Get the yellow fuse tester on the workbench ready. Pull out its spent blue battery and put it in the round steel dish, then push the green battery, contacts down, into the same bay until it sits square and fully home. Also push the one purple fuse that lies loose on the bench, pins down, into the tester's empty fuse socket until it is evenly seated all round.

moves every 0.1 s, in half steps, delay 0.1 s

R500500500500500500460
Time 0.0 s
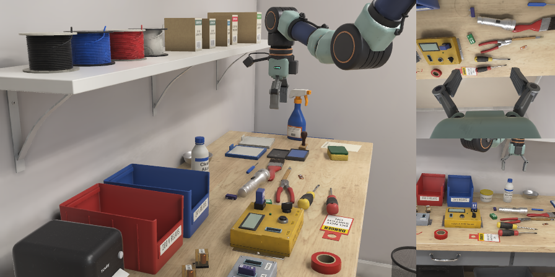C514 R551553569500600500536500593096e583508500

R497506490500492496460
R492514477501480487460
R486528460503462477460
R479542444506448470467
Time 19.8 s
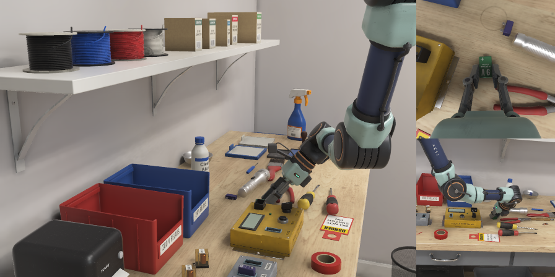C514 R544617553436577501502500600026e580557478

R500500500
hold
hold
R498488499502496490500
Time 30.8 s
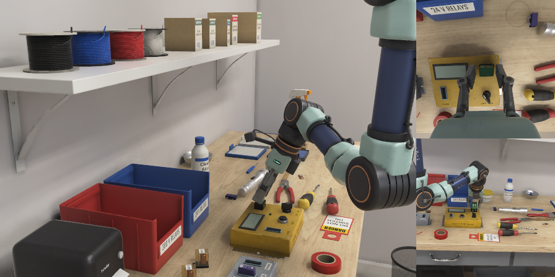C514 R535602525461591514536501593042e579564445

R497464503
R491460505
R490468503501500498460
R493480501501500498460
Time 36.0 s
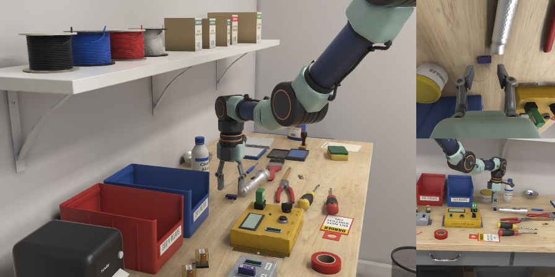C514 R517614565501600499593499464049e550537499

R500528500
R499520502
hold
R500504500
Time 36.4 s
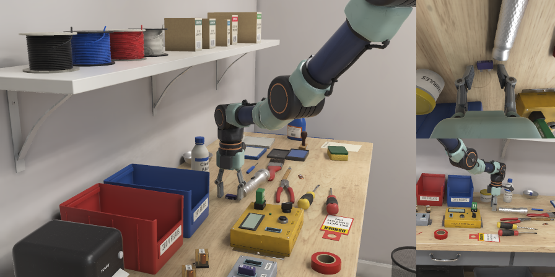C514 R517619565501600499593499464049e549535501

R500502500
hold
hold
R500500500500498500460
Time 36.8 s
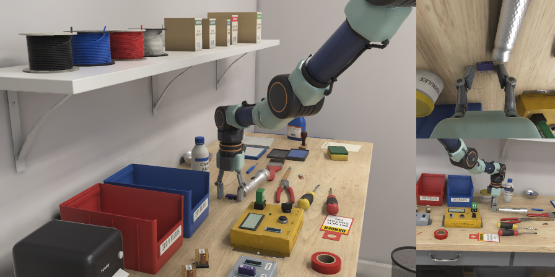C514 R517619565500600500593499464049e549535501

R500500500500498500460
R500500500500500500460
R500500500500500500462
hold
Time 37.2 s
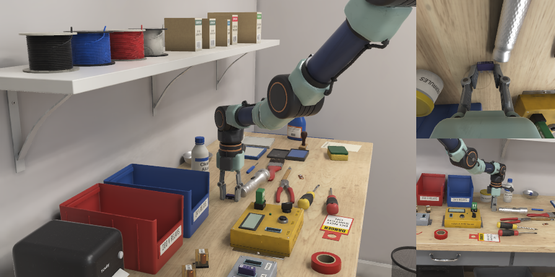C514 R517619565501600500593499464032e549535501

hold
hold
hold
R496492499500516500500
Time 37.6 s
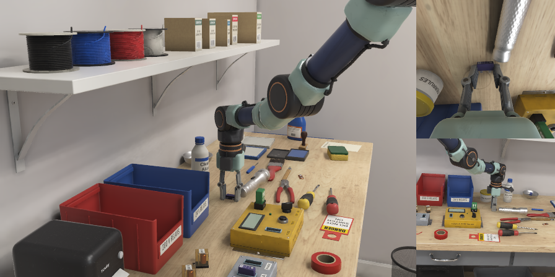C514 R517619565501600500593499464031e549535501

R491484494498534499500
R485486490498554499500
R481494484498570499500
R481498473498584499500
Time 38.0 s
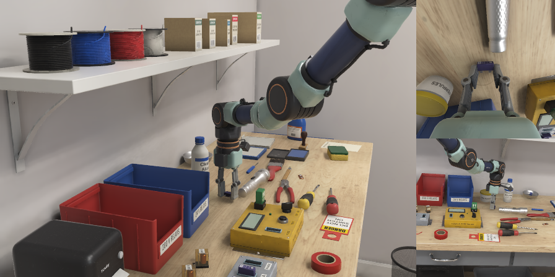C514 R514616563501600498568498427031e548536500

R483500467500588500500
R486500466502586501500
R490500470502578501500
R494502476501566498500
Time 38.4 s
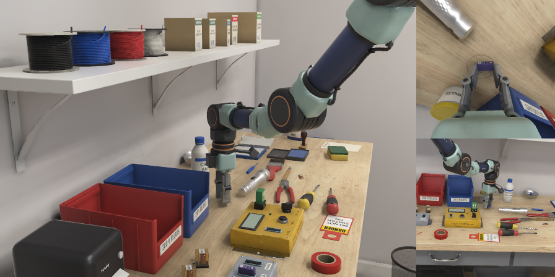C514 R511616556500600499521499402031e550542493

R494508483501552498500
R494512489500538500500
R497516492500524500517
R499510497502512501500
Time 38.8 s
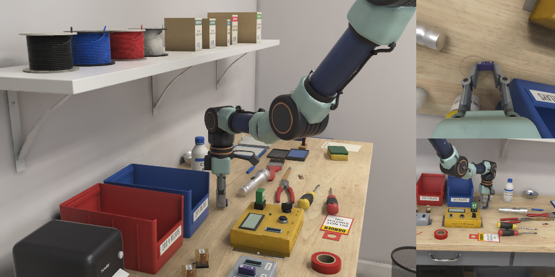C514 R510619553500600499490499401034e549544491

hold
R500500500500500500500
R499500502
hold
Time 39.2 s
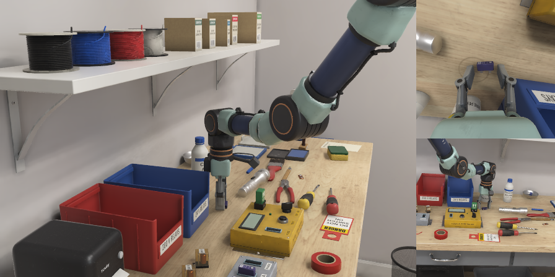C514 R510619554500600500489500401048e549544490

hold
hold
R503498499501500513500
R507496499503500529500
R514498497504500545500
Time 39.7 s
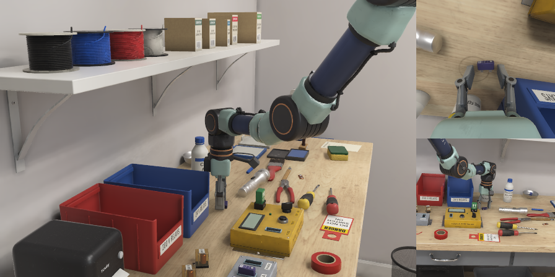C514 R511618554490600501489500401048e554547487

R513496499505500556500
R515496500507500563500
R514496497508500566500
R512498498506500565500
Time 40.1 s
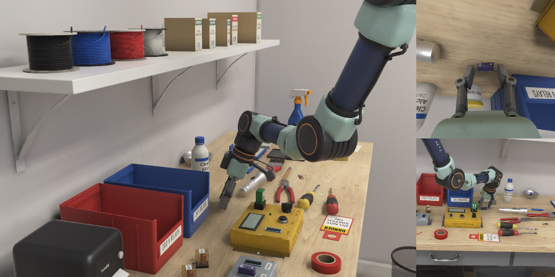C514 R513618553449586505489500401048e567555479

R512502498506500561500
R510502502505500552500
R509504499504500543500
R506502502504500534500
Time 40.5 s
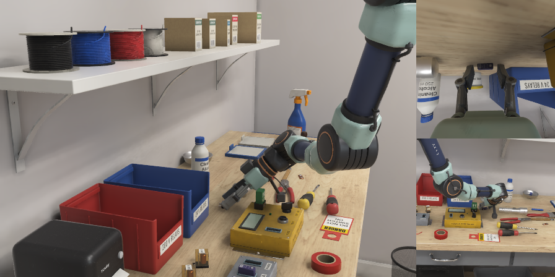C514 R515618553420560508490500401048e573557478

R504502500503500525500
R504500500501500513500
R502500501500500504460
R499500502500500500460
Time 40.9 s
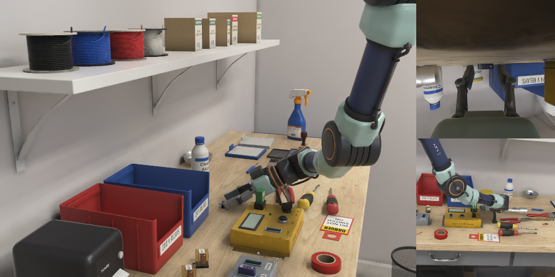C514 R516618553414550509490500401048e575556480

R498500499500500500460
R499500497500500500463
hold
hold
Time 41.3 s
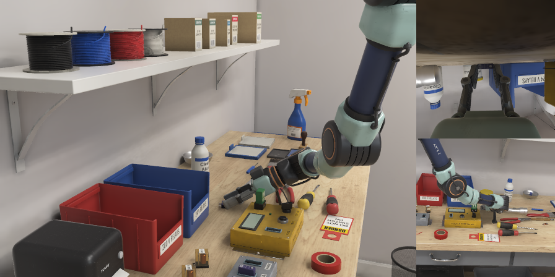C514 R516618553414550509490500401031e575556479

hold
hold
R500480494500496494500
R500460485502488486500
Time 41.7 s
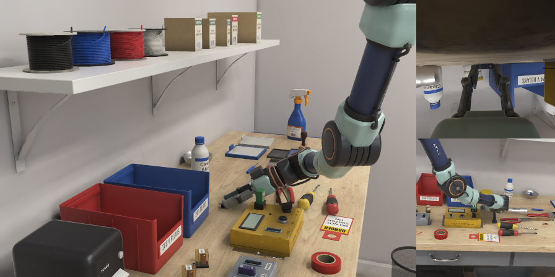C514 R516618553414550508490500400031e575556478

R497452464506476470500
R500450446511466457500
R502454432515460446500
R506458425521456442500
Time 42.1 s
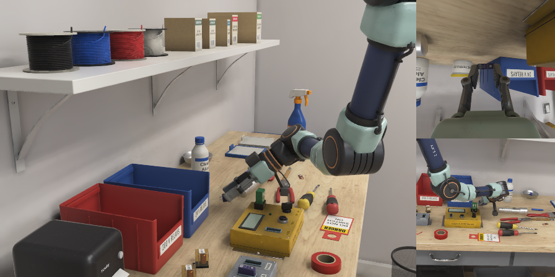C514 R516607544429570498509506401031e573559470

R511460418528452442500
R519460409534452442500
R527464401538450444500
R536470394539450445500
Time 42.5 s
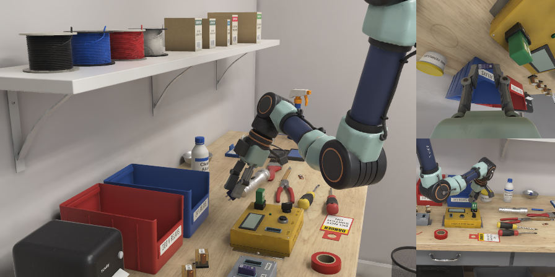C514 R519598526465594500546517413031e571562457

R546482391539450447500
R553492394537452446500
R553504407535456450500
R548512418534460453500
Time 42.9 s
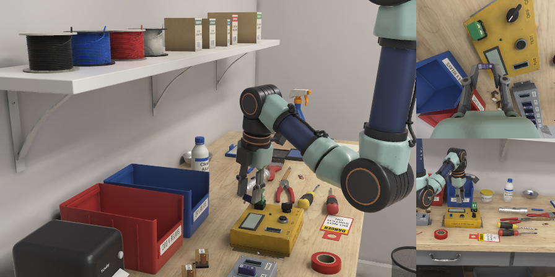C514 R529595504500598522579513440031e583564440

R539520434528468462500
R532524448525474471500
R520526465516480483500
R513526479508488490500
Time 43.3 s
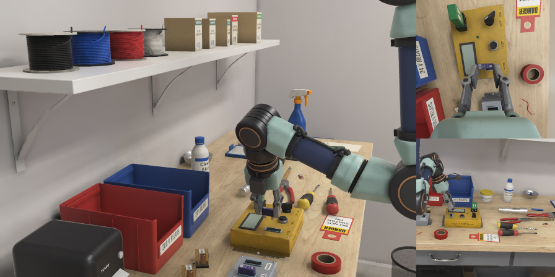C514 R537599491517588544592502461031e596562435

R506516491504494495500
hold
hold
hold
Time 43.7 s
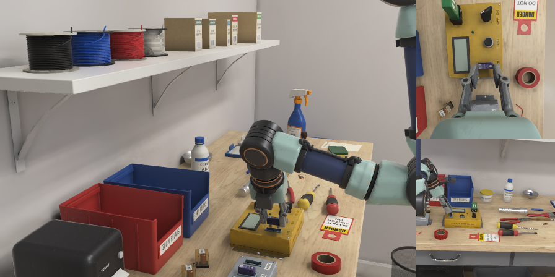C514 R538602489518587547593500464031e598562435

R500502500
R497506501
R497508501
R500508500
R501508498
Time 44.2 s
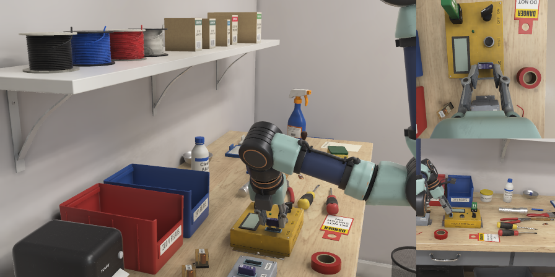C514 R537603489518587547593500464031e598562435

R500508500
R500508500
R500510500
R500500500
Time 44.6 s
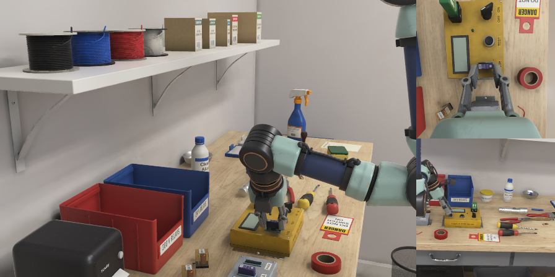C514 R537604489518586547593500464031e599561436

hold
hold
hold
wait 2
R500496500
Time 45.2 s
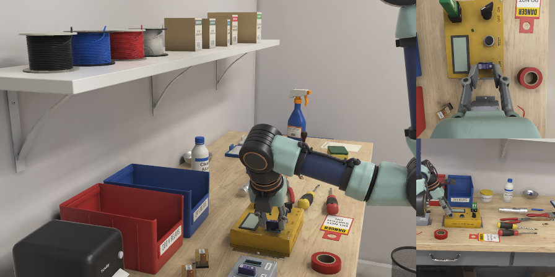C514 R537604489518587547593500464031e598562435

R500494500
R500492500
R500492500500502500500
R500492500
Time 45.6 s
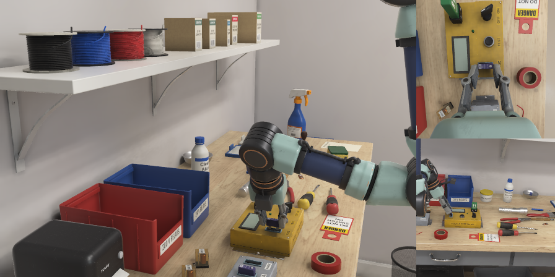C514 R537602489518587546593500464031e598562436

R500494500
hold
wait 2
R499502502
R499506502
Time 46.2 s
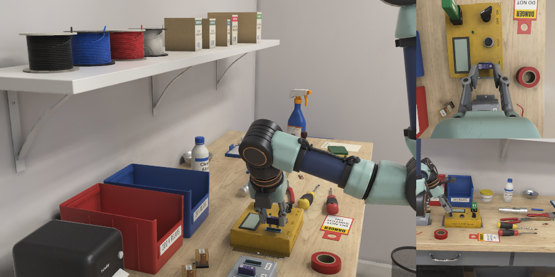C514 R537602489518587546593500464031e598562436

R499510502
R500510500
R500508500
R500508500
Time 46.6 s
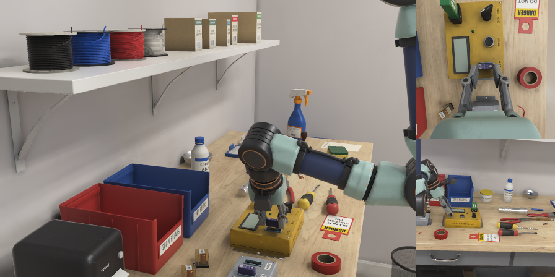C514 R537603489518587546593500464031e598562436

R500508500
R500508500
R502510501
R500500500
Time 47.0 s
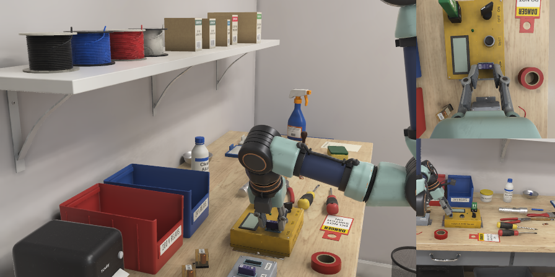C514 R537605489518586547593500464031e598562436

hold
hold
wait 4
R503504499
R503508497498500499500
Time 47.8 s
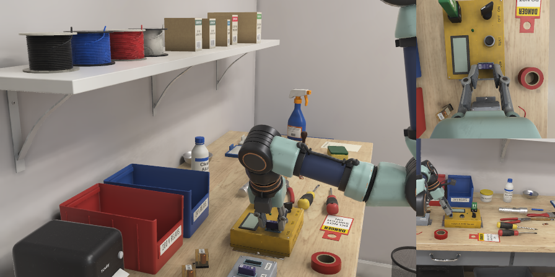C514 R537604489518587546593500464031e598562436

R503512497
R503516497496500500500
R505520498
R505522498
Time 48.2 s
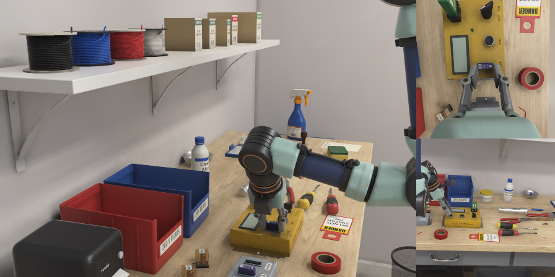C514 R537605489518587546593500464031e598561435

R503522497
R503522497
R503526497
R503528497
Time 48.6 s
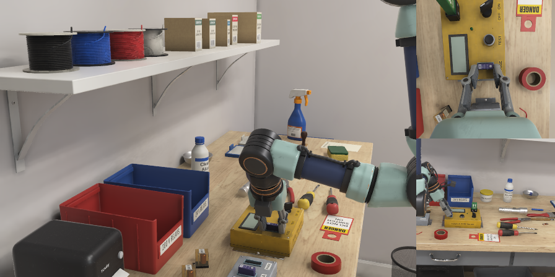C514 R537607489518586547593500464032e599561435

hold
R501500496498500499500
hold
hold
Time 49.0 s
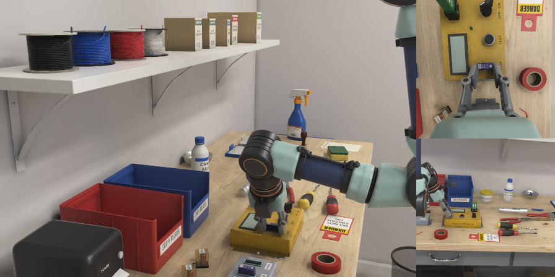C514 R537607489518587546593500464031e598562435

hold
hold
hold
R501500498500500500500
hold
hold
hold
R500500500
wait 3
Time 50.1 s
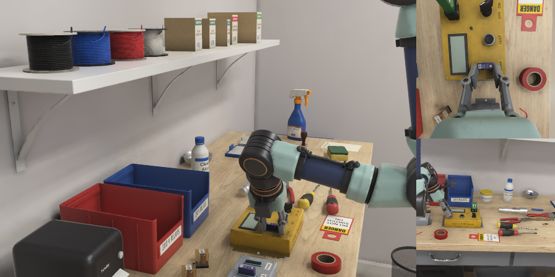C514 R537607489518587546593500464031e598562435

R500500500500500500515
hold
hold
hold
hold
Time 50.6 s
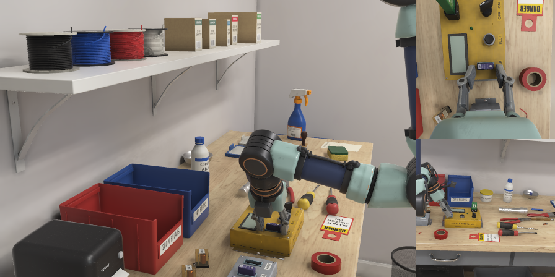C514 R538607489518587546593500464046e598562435

hold
R501482498497500501500
R498458499499500502500
R490436503504500506500
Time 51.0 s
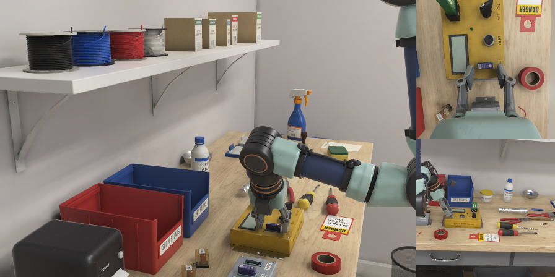C514 R537603489517587546593500464046e598562435

R481424505508500507500
R477428508510500508500
R477432508510500508500
R483448506509500506500
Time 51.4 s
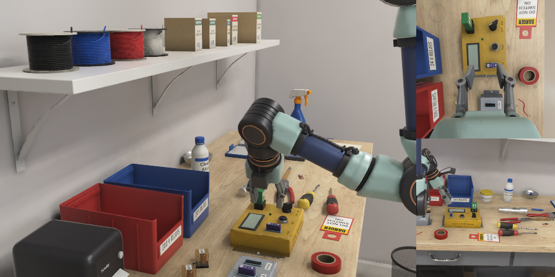C514 R533587490512585551593508464046e595562437

R484460507507500505500
R492480503
hold
R500500500
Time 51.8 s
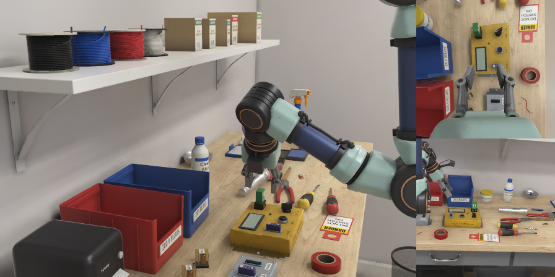C514 R531582491510584553593511465046e592563438

hold
hold
hold
hold
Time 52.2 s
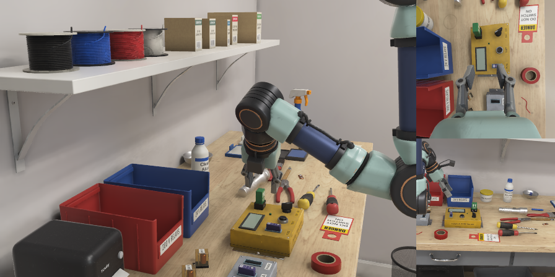C514 R531582491510584553593511465046e592563438

hold
hold
hold
hold
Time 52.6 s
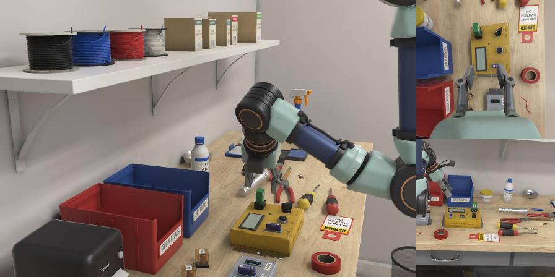C514 R531582491510584553593511465046e592563438

done
